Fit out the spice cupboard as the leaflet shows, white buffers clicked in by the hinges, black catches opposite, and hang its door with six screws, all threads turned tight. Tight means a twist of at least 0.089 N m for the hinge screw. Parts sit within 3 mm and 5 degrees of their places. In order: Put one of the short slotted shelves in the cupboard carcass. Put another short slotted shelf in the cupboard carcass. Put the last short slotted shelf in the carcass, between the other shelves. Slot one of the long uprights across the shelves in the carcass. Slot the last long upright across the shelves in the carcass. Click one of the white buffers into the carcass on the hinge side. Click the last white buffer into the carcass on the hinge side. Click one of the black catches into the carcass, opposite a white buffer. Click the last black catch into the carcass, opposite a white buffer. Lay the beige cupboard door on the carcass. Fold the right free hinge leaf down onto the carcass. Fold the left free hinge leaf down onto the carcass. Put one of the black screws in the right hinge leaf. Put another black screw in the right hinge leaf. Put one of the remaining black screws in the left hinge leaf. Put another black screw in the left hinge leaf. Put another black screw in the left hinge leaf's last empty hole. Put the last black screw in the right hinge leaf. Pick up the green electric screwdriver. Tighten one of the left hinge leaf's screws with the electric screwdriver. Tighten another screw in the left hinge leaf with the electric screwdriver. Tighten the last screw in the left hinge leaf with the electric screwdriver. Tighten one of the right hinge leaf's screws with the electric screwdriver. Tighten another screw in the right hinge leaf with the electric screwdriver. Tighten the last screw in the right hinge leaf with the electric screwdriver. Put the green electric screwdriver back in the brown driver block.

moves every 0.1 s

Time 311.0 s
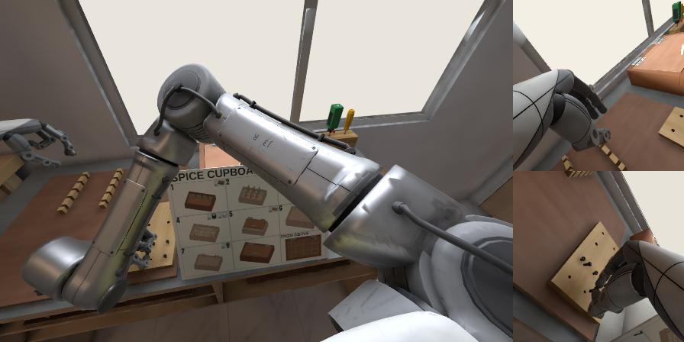C541 R426633316530595507479500598000t518541622i519563624m507547577r489544568e476535332 L368581358525596515472522407024t515470634i526430635m506430636r489456571e362575250 E470541

R502487504
R502475510
R502468522e515476509
R503469533
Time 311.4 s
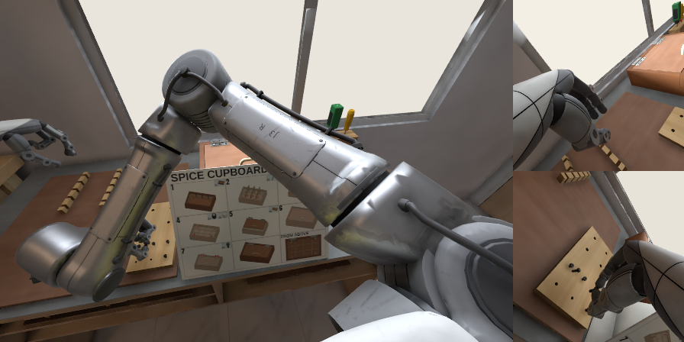C541 R427625321530595507478500598000t518541622i519563624m507547577r489544568e480529335 L369581358525596515472522407024t515470634i526430635m506430636r489456571e362575250 E470541

R504469542
R504471546
R504472549
R504473550
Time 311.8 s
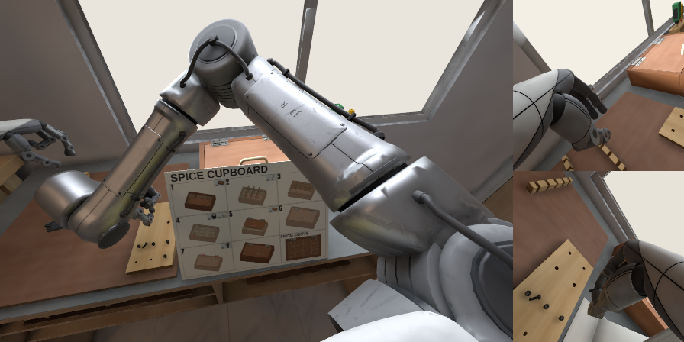C541 R427613339530595506479500598000t518541622i519563624m507547577r489544568e491521341 L368581358525596515472522407024t515470634i526430635m506430636r489456571e362575250 E470541

R506473550e524488512
R509474551e524488511
R513477551e525491511
R517480551t499501500i500498499m500500499
